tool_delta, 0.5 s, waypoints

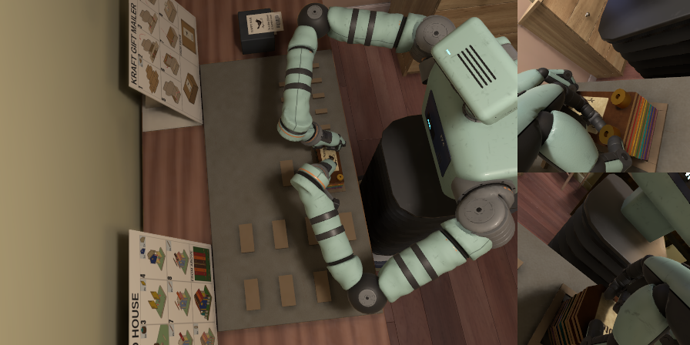R 144 1182 519, 2 100 0, 100 -2 -7, 15, tips 13 20 89, 14 59 90, 5 36 62. L 131 1177 423, -2 100 -3, -51 -4 -86, 6, tips 21 -26 91, 15 -52 92, 5 -37 52. Base. Camera 1248, -4 93 35, 100 5 0

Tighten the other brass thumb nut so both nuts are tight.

R500501466500500515508t500495501i499506501m500500500 L500502471500500501510t496506500i499492499m500500504 B500500500
